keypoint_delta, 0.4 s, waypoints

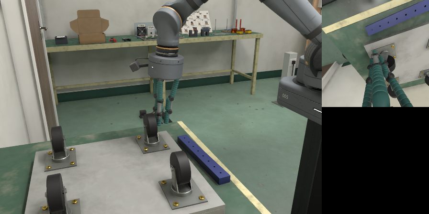R -8 345 797, -11 99 -1, 66 7 -74, 20. Base. Camera 1215, -1 36 93, 100 2 0

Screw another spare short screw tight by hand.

R496445475490500480515502527 B500500500
